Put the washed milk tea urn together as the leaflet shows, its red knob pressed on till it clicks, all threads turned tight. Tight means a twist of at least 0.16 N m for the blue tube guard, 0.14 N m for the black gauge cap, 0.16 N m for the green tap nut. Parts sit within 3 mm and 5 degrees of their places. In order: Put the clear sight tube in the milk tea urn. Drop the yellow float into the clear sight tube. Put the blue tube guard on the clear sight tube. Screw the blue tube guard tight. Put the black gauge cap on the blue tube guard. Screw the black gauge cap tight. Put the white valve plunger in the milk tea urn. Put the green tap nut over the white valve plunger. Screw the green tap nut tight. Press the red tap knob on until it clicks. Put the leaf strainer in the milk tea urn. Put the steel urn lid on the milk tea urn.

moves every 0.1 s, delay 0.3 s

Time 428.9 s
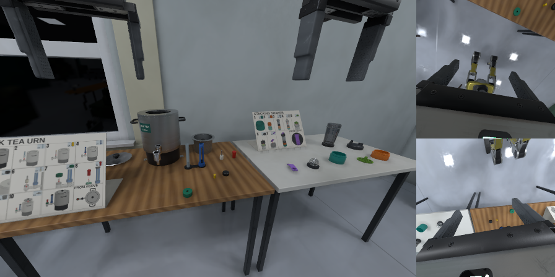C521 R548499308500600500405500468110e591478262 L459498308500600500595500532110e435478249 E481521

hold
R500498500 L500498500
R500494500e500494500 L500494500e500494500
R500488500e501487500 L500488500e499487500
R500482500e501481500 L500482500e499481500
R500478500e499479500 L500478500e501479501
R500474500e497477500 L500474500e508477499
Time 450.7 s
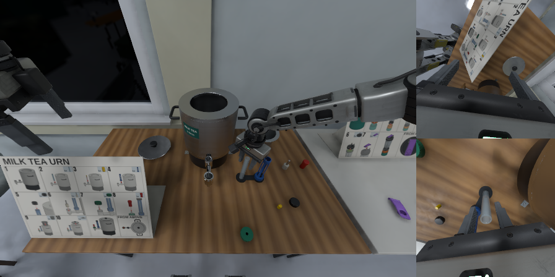C545 R539619331500600500434499575040e591525298 L419552307500600500466500594110e376514251 E500545

hold
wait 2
R500487500
R500473500
R500459500
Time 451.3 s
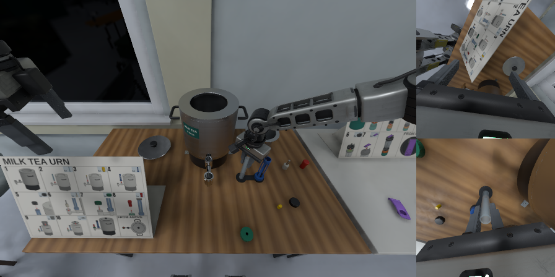C545 R539619331500600500434499575019e591525298 L419552307500600500466500594110e376514251 E500545

R499450499500501500500
R496442496500504500500
R490440492499508500500e500467490
R475446491499515499500
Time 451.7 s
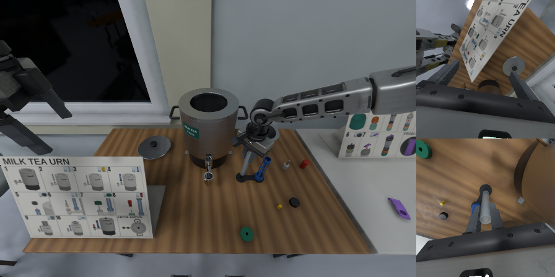C545 R539608331499600501433499575019e593520296 L419552307500600500466500594110e376514251 E500545

R460456492499521499500
R447471496499523500500
R442484500500523500500
R445495503500520500500e450494513
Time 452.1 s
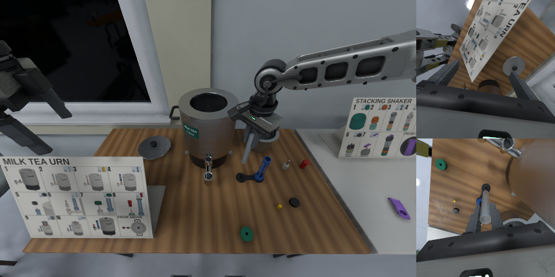C545 R531581328500600501447500585019e589504293 L419552307500600500466500594110e375514251 E500545

R454502504500516500500e457498509
R470507504501510501500
R484509502501505501500
R495507501
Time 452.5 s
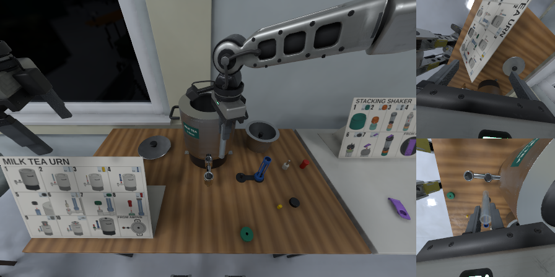C545 R508575328501600499477501597019e568501298 L419552307500600500466500594110e376513251 E500545

hold
hold
R500500500
hold
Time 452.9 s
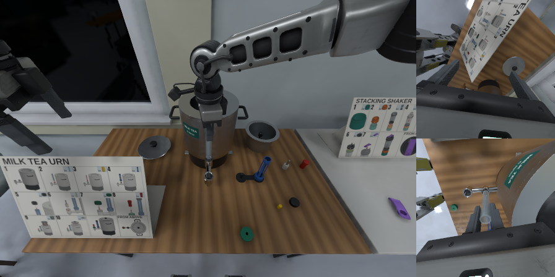C545 R502578329500600500484500599019e564502300 L419552307500600500466500594110e376513251 E500545

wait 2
R500502500499500499500
R500505500
R500506500500500500500
R500505500
R501505500
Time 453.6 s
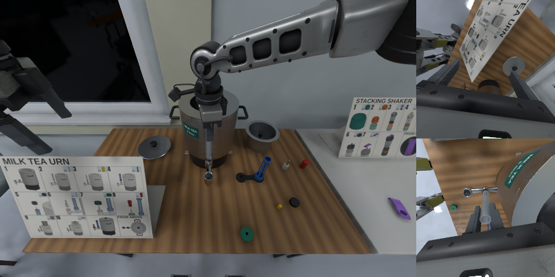C545 R502578329501600500484500599019e564502300 L419552307500600500466500594110e376514251 E500545

R500506500
R500506500
R500506500
R500506500
